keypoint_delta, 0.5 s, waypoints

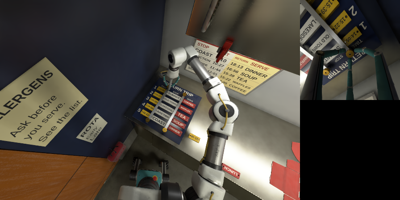R 139 770 500, 0 100 0, 21 0 98, 33, tips 0 -23 200, 20 12 200, -20 11 199. Base. Camera 818, 0 89 45, 100 0 0

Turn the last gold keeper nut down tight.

R500499499518501504482501497t500500500i501499500m501500500
